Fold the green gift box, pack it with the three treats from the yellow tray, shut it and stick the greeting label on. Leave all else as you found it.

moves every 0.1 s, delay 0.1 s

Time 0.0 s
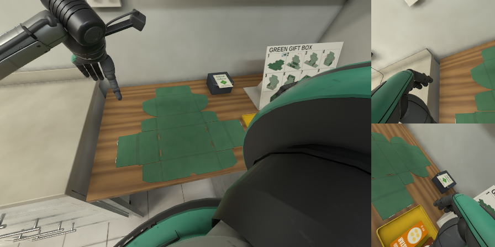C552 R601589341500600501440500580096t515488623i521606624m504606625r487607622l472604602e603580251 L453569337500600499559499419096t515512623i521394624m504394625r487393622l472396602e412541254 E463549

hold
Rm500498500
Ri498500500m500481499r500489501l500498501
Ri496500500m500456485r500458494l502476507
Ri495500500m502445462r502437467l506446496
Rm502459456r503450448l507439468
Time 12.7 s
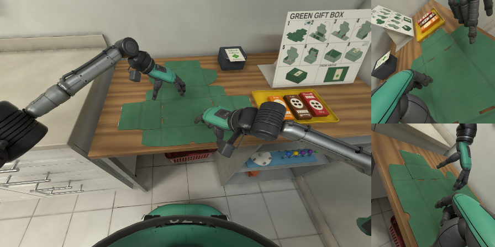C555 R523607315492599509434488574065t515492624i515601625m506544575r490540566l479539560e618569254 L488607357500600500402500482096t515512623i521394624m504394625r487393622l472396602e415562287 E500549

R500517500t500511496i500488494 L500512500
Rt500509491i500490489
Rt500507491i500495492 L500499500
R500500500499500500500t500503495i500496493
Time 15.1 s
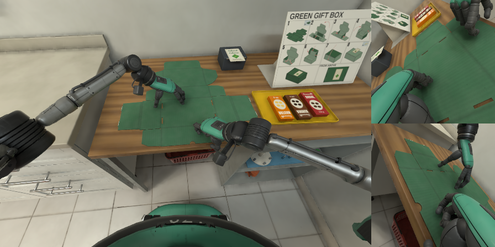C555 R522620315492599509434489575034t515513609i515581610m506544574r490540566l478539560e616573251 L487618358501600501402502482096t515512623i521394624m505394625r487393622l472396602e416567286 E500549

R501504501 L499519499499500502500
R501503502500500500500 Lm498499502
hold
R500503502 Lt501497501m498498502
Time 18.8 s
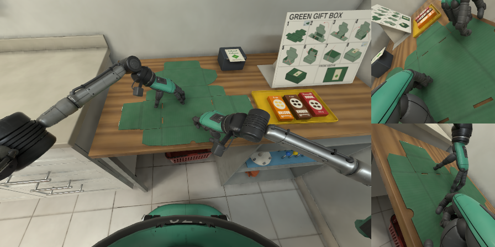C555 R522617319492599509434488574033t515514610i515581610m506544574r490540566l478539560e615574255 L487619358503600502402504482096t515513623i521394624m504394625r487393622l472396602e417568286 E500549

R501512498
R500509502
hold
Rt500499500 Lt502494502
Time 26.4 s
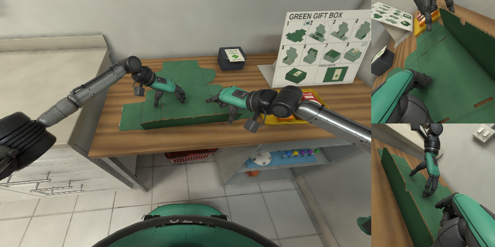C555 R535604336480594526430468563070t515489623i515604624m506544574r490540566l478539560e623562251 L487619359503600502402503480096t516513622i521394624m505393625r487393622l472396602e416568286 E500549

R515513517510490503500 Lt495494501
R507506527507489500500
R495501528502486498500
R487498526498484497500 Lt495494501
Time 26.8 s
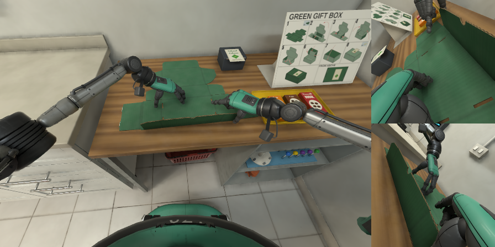C555 R542609342471589536423456547070t515488623i515604624m506544574r490540566l478539560e624559251 L488619359503600502402503480096t515513622i521394624m504394625r487393622l472396602e416568286 E500549

R482498522496482496500t499500500
R480499517495482494500
R478500512493482493500
R476501507492483492500t499502500 Lm503509503
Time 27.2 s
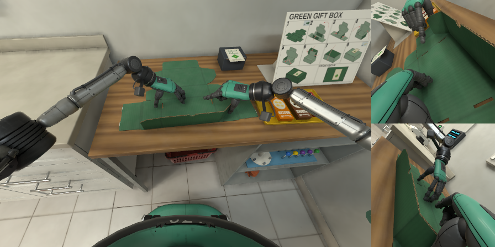C555 R535608350469592524412462528072t516487623i515604624m506544574r490540566l478539560e615567263 L488619359503600502402503480096t515513622i521394624m504394625r487393622l472396602e417568286 E500549

R473502502492484493500
R472502499492484493500
R471503494493485494500
R471504488495487496500
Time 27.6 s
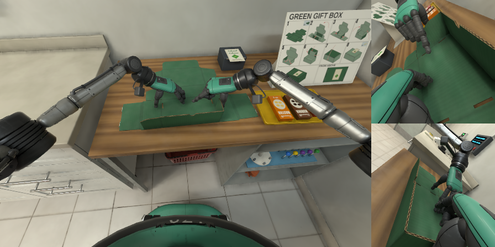C555 R525608350474596507404474508070t515488622i515604624m506544574r490540566l478539560e603568277 L488619359503600502402503480096t515513622i521394624m504394625r487393622l472396602e417568286 E500549

R474505483497490498500
R478505481499494499500t500501500e497501502
R484506480t501502500
R490505483t501503501
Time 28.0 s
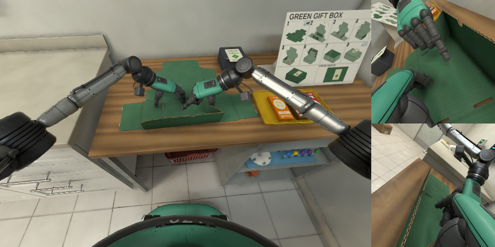C555 R514610342478598499403478494070t514488622i515604624m506544574r490540566l478539560e597568282 L488619359503600502402503480096t515513622i521394624m504394625r487393622l472396602e417568286 E500549

R495504490t501504501
Rt502504501
Rt502503501
hold
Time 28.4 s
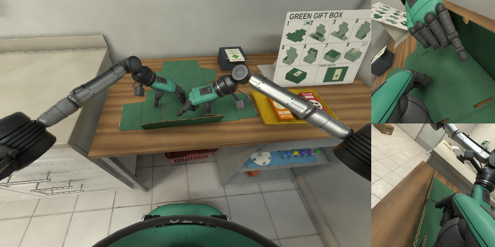C555 R511611337478598499403478494067t515491623i515604624m506544574r490540566l478539560e599569280 L488619359503600502402503480096t515513622i521394624m504394625r487393622l472396602e417568286 E500549

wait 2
Rt501500500
Lt495494500
hold
Rt501500500
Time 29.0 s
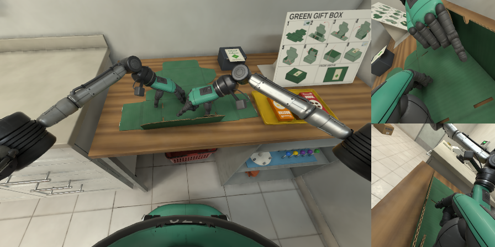C555 R511611337478598499403478494067t515492623i515604624m506544574r490540566l478539560e599569280 L488619359503600502402503480096t515513622i521394624m504394625r487393622l472396602e417568286 E500549

Lt496494501
R500501502 Lt497494501
Rt501502501i500499500 Lt495494501
R505499512499503500500t500511502i500494501 Lt497494501m503510503
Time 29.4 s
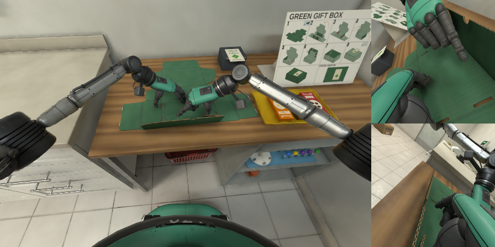C555 R511611337478598499403478494067t516492623i515604624m506544574r490540566l478539560e599569280 L488619359503600502402503480096t515513622i521394624m504393625r487393622l472396602e417568286 E500549

R513497529500508500500t500514499i500489501
R522496537500513500500t499513495i500491500 L498518497
R531497534500516500500t499510489 L499516497
R536499526502518501500t500505492i500493490 L499510497
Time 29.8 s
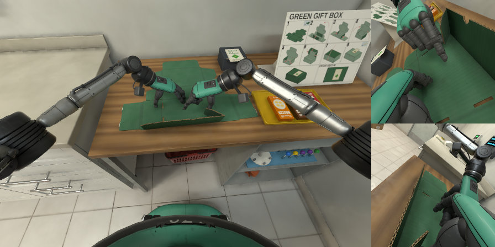C555 R516609346478598501403478504047t515505623i515591626m506544574r490540566l478539560e599568281 L488619359503600502402503481096t515513622i521394624m504393625r487393622l472396602e417568286 E500549

R538501518504518503500t500503494i500491486 L501500496m503511502
R534503521505516501500t500503497i500495493e518495485 L509494494498501503500e501494504
R528506530505513497500t501510494i501494501m500500498r500500498l501501498 L520492491t501501501e505494505
R522508540505511494500t500502496i500499497m501500500r500501500l501500500 L530493489499500501500t502504500m499498499e510497506
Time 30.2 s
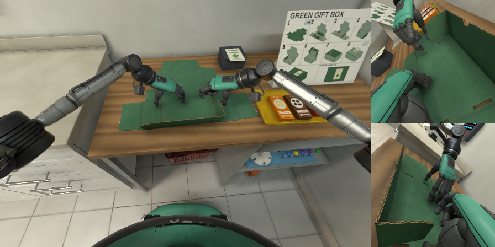C555 R531609355477597511407475528036t515511614i515581615m506544574r490540566l478539560e606566274 L489617357501600501402501481095t512508623i521394624m507401627r487393622l472396602e416567285 E500549

R518511546504509493500t500503499i501496498m500500499r500500499l500500499 L536497488499499500500m497492498
R517512551504509492500t500506500i501492497m500500498r500500498l500500498 L539499489t502502500m497491498
R516513552504509491500t501513498i502487497m500500497r500500497 L540500488500499500500
R514512545504508491500t501509497i501491497m500500497r500500497l501501497 L535502489
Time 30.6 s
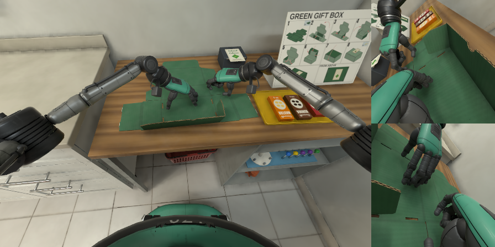C555 R540613375488597519410481540027t515517611i516576614m506544573r490540565l479539558e599565281 L503616352500600500402500480096t514512623i521394624m505396626r487393622l472396602e422567288 E500549

R511510535503506493500t500504499i500497499m500500497r500500497 L527504490500499500500
R507509522503504495500t500494498i499507496m500500504r500500502l500500502 L516508494
R502509509t499488500i498512498r500500504l500500503 L507512497
R500509502t499488501i498511499m500500504 L502515499
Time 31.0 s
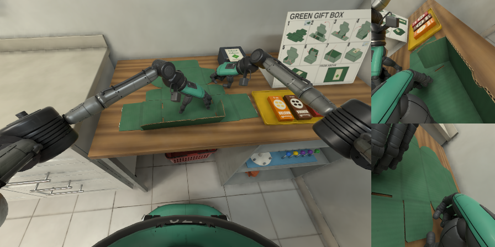C555 R546618390499597523413488547016t516525608i517569611m506544570r490540562l479540556e588563290 L515617348500600500402500479096t515512623i521394624m504394625r487393622l472396602e428569290 E500549

R499509500i499506501l500500502 L500518499
R499507500 L499519499m500498501
R500505501l500499501 Lm500497501
L498518499498500503500m500496502
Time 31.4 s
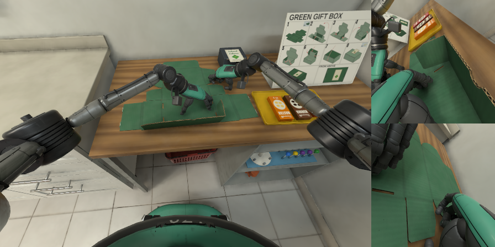C555 R546621391500597524413488548033t515514609i515580610m506544574r490540566l479540559e586564291 L516619350503600502402503478096t515514622i521394624m504396624r487393622l472396602e429570290 E500549

Rt501499501 Lm500495502
L497518499t501497501m500494502
R499503500
R496503498t502498501 Lt501497501m500493501
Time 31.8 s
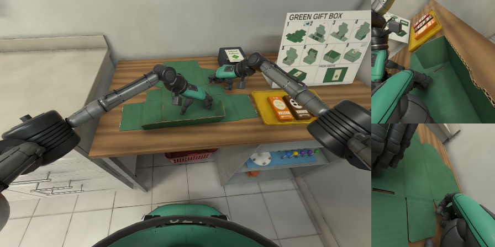C555 R546621391500597524413488548032t514514609i515580610m506544574r490540566l478539560e586564291 L516619350503600502402504478096t515514622i521394624m504396625r487393622l472396602e428570290 E500549

R495503497 Lt501497501m500493501
R496503499 Lm500492501
R497503501 Lt501496501
R497503501 Lm499491500
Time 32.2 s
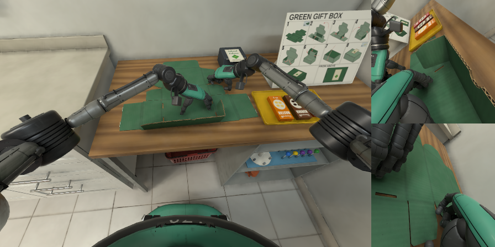C555 R545620390501597525413488547034t513513609i515580610m506544574r490540566l478539560e587565290 L516619350503600503403504478096t515513623i521394624m505396625r487393622l472396602e428570290 E500549

R497502501t504501500 Lm499491500
R498501501
R498499501t505501500 Lt501496502m499490500
R498497501t505502500 Lt501495502
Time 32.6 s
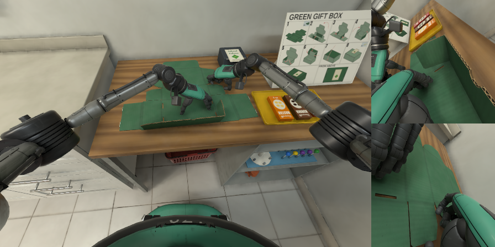C555 R544620390501597524413489547035t513512610i515580610m506544574r490540566l478539560e587565290 L516619349503600502402504478096t515513622i521394624m505396626r487393622l472396602e428570290 E500549

R497492502t505502499 Lm498489500
R496486502t505503499
R492480501t504503498e506490502 Lm498489499
R487478501t504504498e505489503 Lm499492499
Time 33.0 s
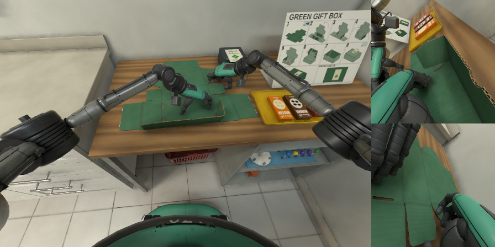C555 R544616390501597525413488547035t515511611i515580610m506544574r490540566l478539560e589563290 L516619349503600503402504478096t515513623i521394624m504392626r487393622l472396602e428570290 E500549

R481479500499500501500
R476483499 Lt501494502m500498500
R470488498 Lm500501501
R466496498 Lt502493502m501503501
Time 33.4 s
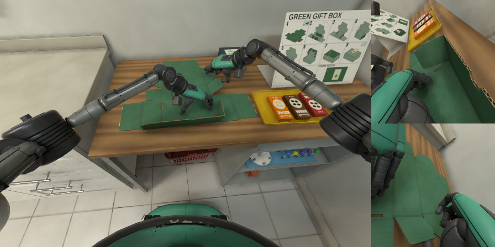C555 R538607389500597524413488547034t516513609i515580610m506544574r490540566l478539560e590559291 L516619349502600502402502478096t514514622i521394624m503385624r487393622l472396602e428570290 E500549

R463506498 Lm501505502
R462516498t504501501 Lm501507502
R466525498t502499502 Lt503492502m502509502
R473530498t500496503 Lm502511503
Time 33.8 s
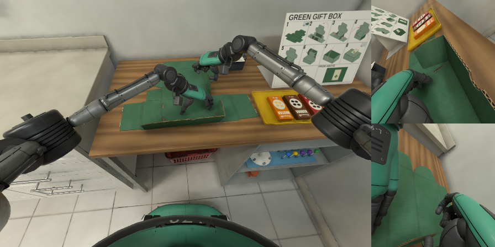C555 R524603388500597524413488547028t519518606i515580610m506544574r490540566l478539560e585559294 L516619350501600502402502478096t514514622i521394624m502385624r487393622l472396602e429570291 E500549

R478525499t499496502 Lt503491503m502513503
R482521499t498497502 Lt503489503m501514503
R488516500t497498501 Lt502488504m501515504
R495509501t497499501 Lt502487504m501516504
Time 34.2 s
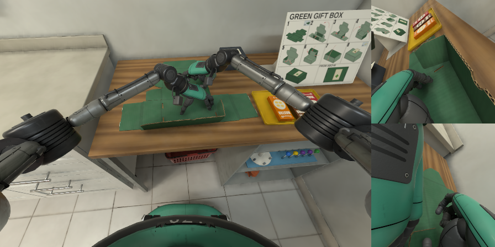C555 R514614386500597523413489548033t518514610i515580610m506544574r490540566l478539560e579563294 L516619349502600502402502478096t515515622i521394624m504386623r487393622l472396602e429570290 E500549

Rt497499500 Lt503486504m501518504
Rt498500500 Lm501519504
Lm501521504
Lt502486504m502522504
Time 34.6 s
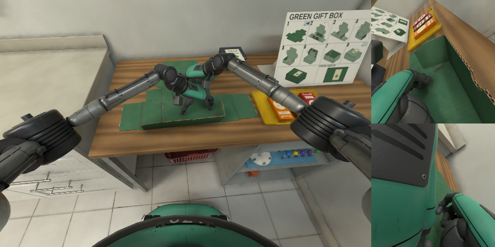C555 R513616386500597524413488547034t515513610i515580610m506544574r490540566l478539560e578564294 L516619349502600502402502478096t515515622i521394624m504386624r487393622l472396602e429570290 E500549

R500501501t500500499 Lt502485504m502523504
Lm502524503
Rt501500499 Lm501524503
Lt502485504m501524503
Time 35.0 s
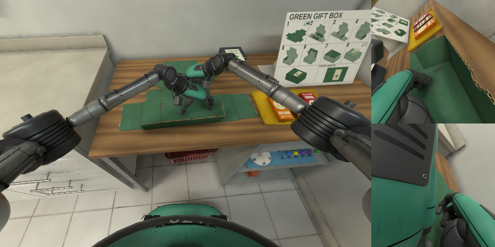C555 R513616385500597524413488547034t514513609i515580610m506544574r490540566l478539560e578564294 L516619349502600502402503478096t515514622i521394624m504389624r487393622l472396602e428570290 E500549

Rt502500500
Lm501522502
R502498502t502500500 Lt502485504m501521502
R512485503e512491501
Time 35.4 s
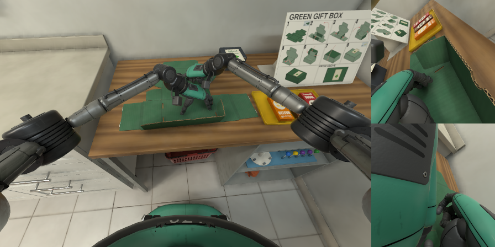C555 R513616385500597524413488547034t516513609i515580610m506544574r490540566l478539560e578564294 L516619349503600502402503478096t515514622i521394624m504394625r487393622l472396602e428570290 E500549

R524473505t502500500
R534470504t500500501 Lm500517503
R538474500t499500500 Lt501485504m500516503
R541479490499501500500t498500500 Lm500515503
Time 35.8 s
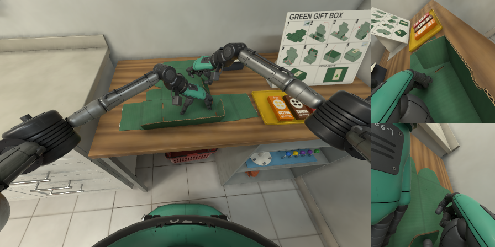C555 R522606386500597524413488547034t517513609i515580610m506544574r490540566l478539560e585560293 L516619349503600502402504478096t515514622i521394624m505398625r487393622l472396602e428570290 E500549

R542485480498502501500 Lm500514503
R540499472497504502500 Lm500513503
R538511468495507503500 Lm500512503
R537520465494508504500e538500465 L497519499
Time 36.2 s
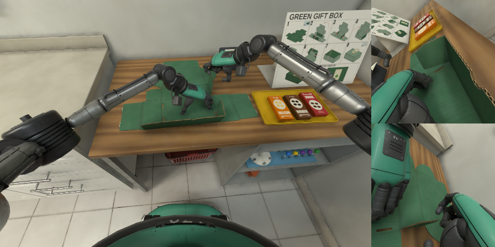C555 R539599378500597523414488550034t515513609i515580610m506544574r490540566l478539560e601559285 L516619349503600503402504479096t515513623i521394624m505397626r487393622l472396602e428570290 E500549

R536522464494509504500e536497462 Lm500511503
R536523464494509504500e532495461 Lm500510503
R536523464494509505500e529491461
R536523464494509505500e526489462 Lm499509502
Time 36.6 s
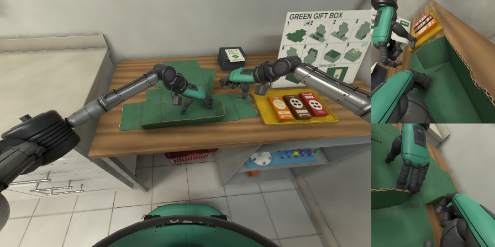C555 R554607362497599516422487562034t515513609i515580610m506544574r490540566l478539560e617558269 L516619350504600503402504478096t515512623i521394624m505397626r487393622l472396602e428570290 E500549

R534522466494508504500 Lm499508502
R526520475495506503500 Lm499507502
R517517486
R508516495498501500500 Lm499506502
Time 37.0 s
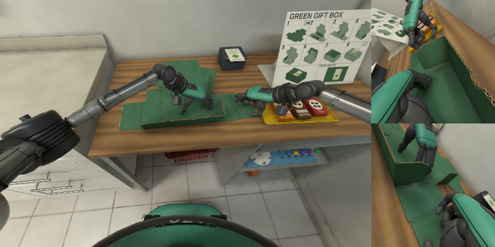C555 R567615347492599510431487571034t515513609i515580610m506544574r490540566l478539560e626553254 L516618349503600503402504479096t515512623i521394624m504397626r487393622l472396602e428570290 E500549

R503513500 Lm499505502
R500508502
Lm499504502
hold
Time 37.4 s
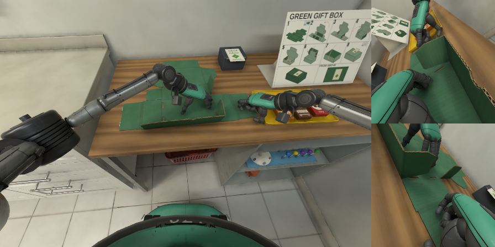C555 R569620345492599509431488572034t515513609i515580610m506544574r490540566l478539560e626553253 L516618349503600502402504479096t515512623i521394624m504397626r487393622l472396602e428570290 E500549

R501502503 Lm499503502
R501503503 Lt501488503
R502505503 Lm499502502
R502507503t500501501
R502507503 Lm499501502
R501507503
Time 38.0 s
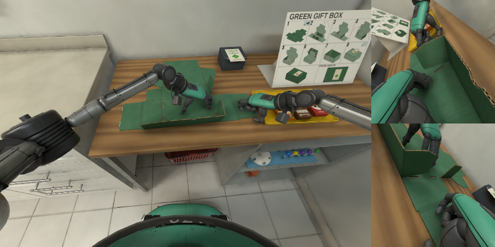C555 R569620345493599509431489572033t516513608i515580610m506544574r490540566l478539560e626553253 L516618349503600502402503479096t515511623i521394624m504396626r487393622l472396602e428570290 E500549

R501507503500500501500 Lt502490503
Rt498499502 Lm499501501
Lm499500501
R500507504 Lt502491502
R499506506 Lt503491502m500500501
